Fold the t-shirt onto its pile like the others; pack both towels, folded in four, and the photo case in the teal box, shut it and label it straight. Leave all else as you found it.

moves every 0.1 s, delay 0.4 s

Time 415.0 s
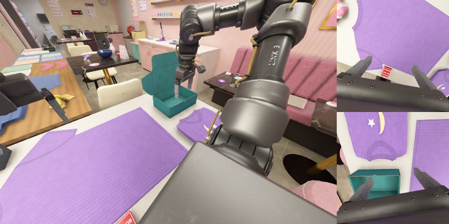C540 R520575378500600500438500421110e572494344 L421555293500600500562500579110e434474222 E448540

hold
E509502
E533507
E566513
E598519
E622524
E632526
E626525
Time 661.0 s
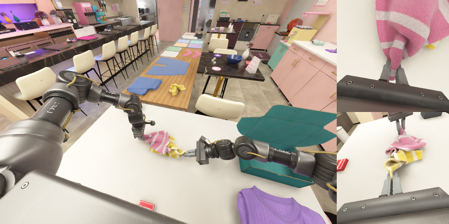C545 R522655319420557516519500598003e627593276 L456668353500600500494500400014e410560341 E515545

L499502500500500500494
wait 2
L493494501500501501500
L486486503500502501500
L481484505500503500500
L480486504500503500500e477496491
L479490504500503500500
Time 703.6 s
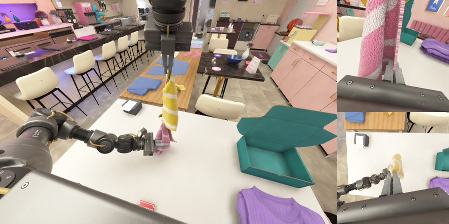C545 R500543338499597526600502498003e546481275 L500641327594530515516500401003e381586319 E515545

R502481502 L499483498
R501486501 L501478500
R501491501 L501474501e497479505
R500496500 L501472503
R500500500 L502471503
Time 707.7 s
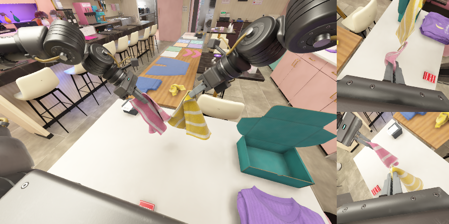C545 R521563332446580527565519573003e612502279 L476579344559581502496506400003e377522316 E515545

R517512494511487508500 L478498507499505513500
R517512495513487508500 L478499507498505513500e518480502
R517512495513487508500 L480500506498505512500
R511507496508491505500 L487500503499504508500
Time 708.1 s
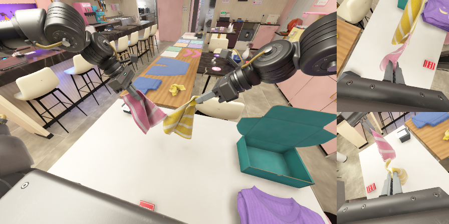C545 R527567330434571525548514587003e625512276 L468577347545589498489504401003e381516317 E515545

R504503498
hold
R498500500501500499500 L498500500500500500500
hold
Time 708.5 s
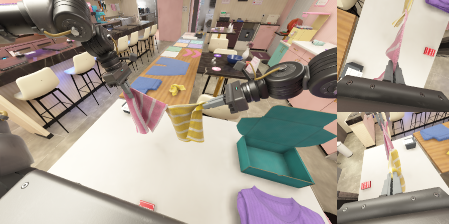C545 R534572328423559524531502595003e636525270 L459577350528596494482499402003e388509318 E515545

hold
hold
R500499500
R499499500 L500500500
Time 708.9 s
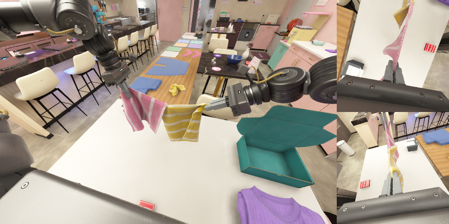C545 R535573328421557523528500596003e638527269 L458577350525597493480498402003e389508318 E515545

hold
hold
L501499500
hold
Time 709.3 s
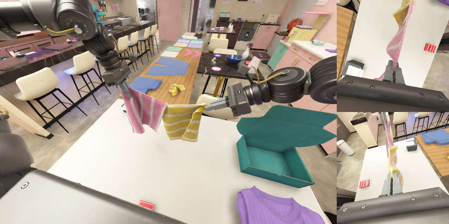C545 R535573328421557523528500596003e637526269 L458577350525597493480498402003e389508318 E515545

hold
hold
hold
hold
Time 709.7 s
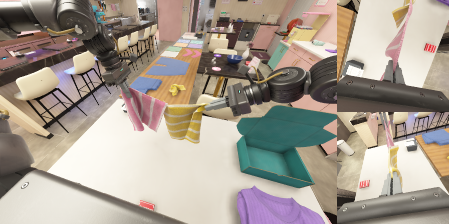C545 R535573328421557523528500596003e638526269 L458577350525597493480498402003e389508318 E515545

hold
hold
hold
hold
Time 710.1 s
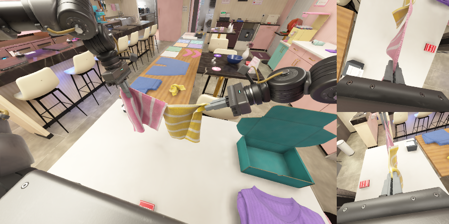C545 R535573328421557523528500596003e638526269 L458577350525597493480498402003e390508318 E515545

hold
hold
hold
hold
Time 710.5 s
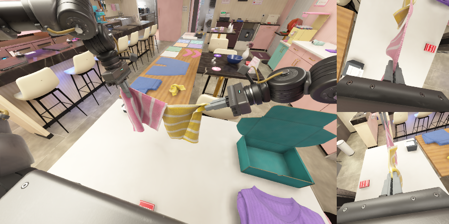C545 R535573328421557523528500596003e638526269 L458577350525597493480498402003e389508318 E515545

hold
hold
hold
hold
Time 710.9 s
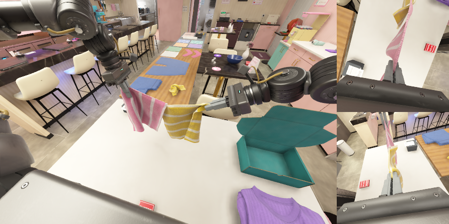C545 R535573328421557523528500596003e638526269 L458577350525597493480498402003e389508318 E515545

hold
hold
hold
hold
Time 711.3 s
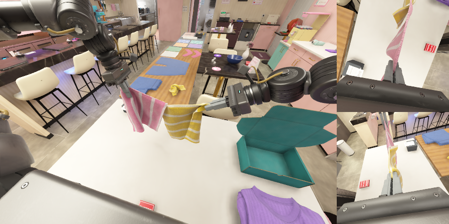C545 R535573328421557523528500596003e638526269 L458577350525597493480498402003e389508318 E515545

hold
hold
hold
hold
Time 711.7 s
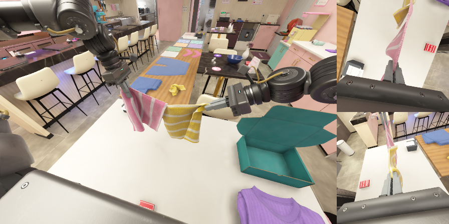C545 R535573328421557523528500596003e638526269 L458577350525597493480498402003e389508318 E515545

hold
hold
hold
hold
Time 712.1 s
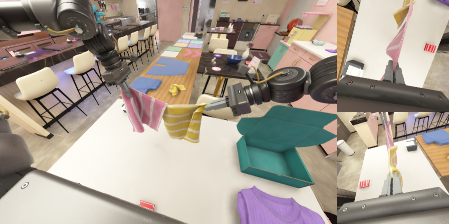C545 R535573328421557523528500596003e638526269 L458577350525597493480498402003e389508318 E515545

hold
hold
hold
hold
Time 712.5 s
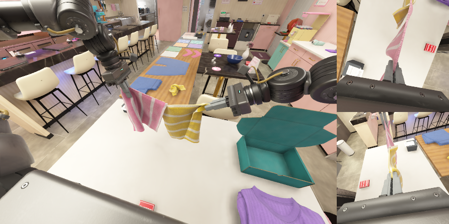C545 R535573328421557523528500596003e638526269 L458577350525597493480498402003e389508318 E515545

hold
hold
hold
hold
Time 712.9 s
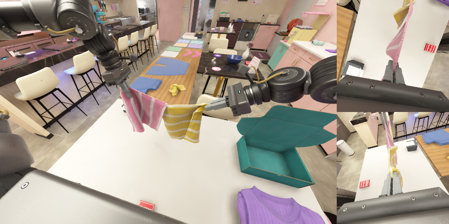C545 R535573328421557523528500596003e638526269 L458577350525597493480498402003e389508318 E515545

hold
hold
hold
hold
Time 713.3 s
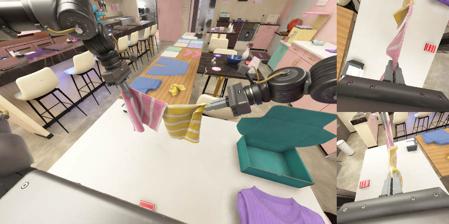C545 R535573328421557523528500596003e638526269 L458577350525597493480498402003e389508318 E515545

R505499498 L495500501
R510499496 L491500502
R512500496 L488500502
R511500496 L488499502
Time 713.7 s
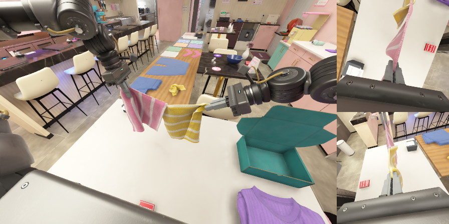C545 R535573328421557523528500596003e638526269 L458577350525597493480498402003e389508318 E515545

R508500497
L496500501
hold
hold
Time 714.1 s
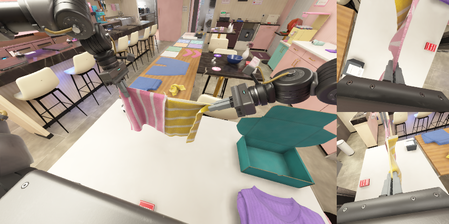C545 R539573327421557523528500596003e639527267 L455577351525597493480498402003e388508317 E515545

hold
hold
hold
hold
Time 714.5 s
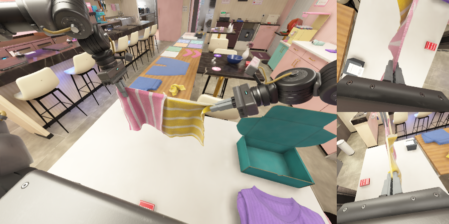C545 R540573326421557523528500596003e640527265 L454577351525597493480498402003e387508317 E515545

hold
hold
hold
hold
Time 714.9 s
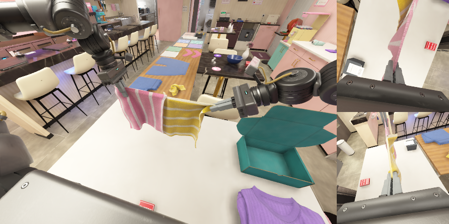C545 R540573326421557523528500596003e640527265 L454577351525597493480498402003e387508317 E515545

hold
hold
hold
hold
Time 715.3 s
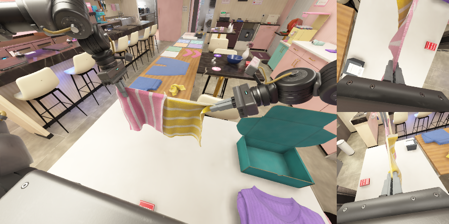C545 R540573326421557523528500596003e640527265 L454577351525597493480498402003e387508317 E515545

hold
hold
hold
hold
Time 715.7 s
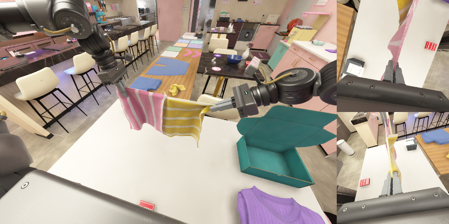C545 R540573326421557523528500596003e640527265 L454577351525597493480498402003e387508317 E515545

hold
hold
hold
hold
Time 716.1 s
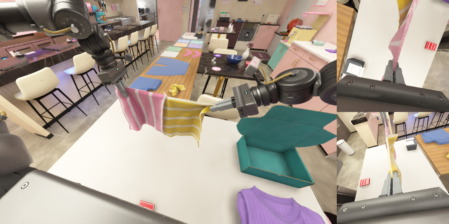C545 R540573326421557523528500596003e640527265 L454577351525597493480498402003e387508317 E515545

hold
hold
hold
hold
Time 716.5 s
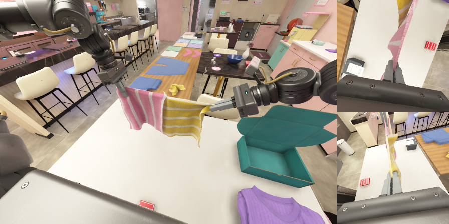C545 R540573326421557523528500596003e640527265 L454577351525597493480498402003e387508317 E515545

hold
hold
hold
hold
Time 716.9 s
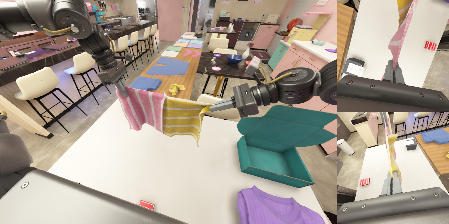C545 R540573326421557523528500596003e640527265 L454577351525597493480498402003e387508317 E515545

hold
hold
hold
hold
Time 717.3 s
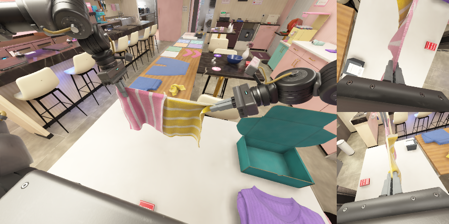C545 R540573326421557523528500596003e640527265 L454577351525597493480498402003e387508317 E515545

hold
hold
hold
hold
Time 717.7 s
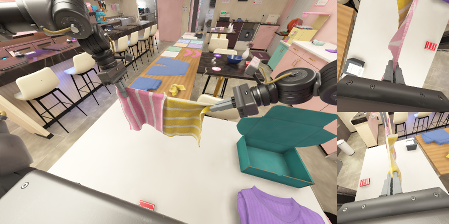C545 R540573326421557523528500596003e640527265 L454577351525597493480498402003e387508317 E515545

R507500498 L494500502
R512500497 L490500503
R515500496 L487499504
R515500496 L486499504
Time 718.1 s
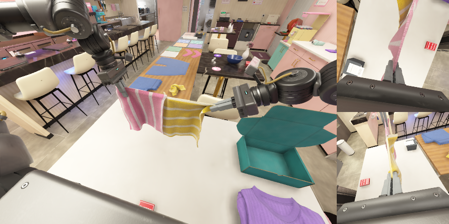C545 R540573326421557523528500596003e640527265 L454577351525597493480498402003e387508317 E515545

R513501497 L488500503
R510501498
hold
hold
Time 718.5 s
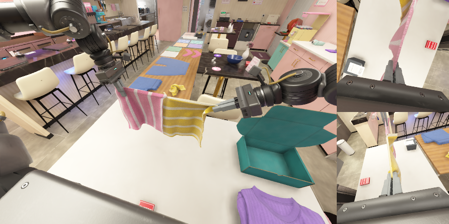C545 R542573325421557523527499596003e642528263 L452577352525596493479498402003e386509316 E515545

hold
hold
hold
hold
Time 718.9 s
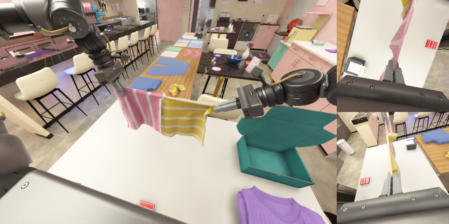C545 R543573325421557523527499596003e642528262 L450577353525597493479498402003e385509316 E515545

hold
hold
hold
hold
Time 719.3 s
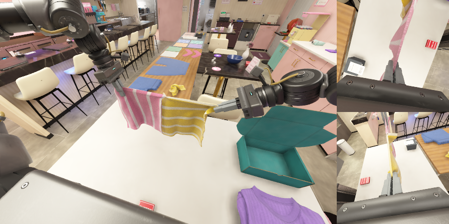C545 R543573325421557523527499596003e642528263 L450577353525597493479498402003e385509316 E515545

hold
hold
hold
hold
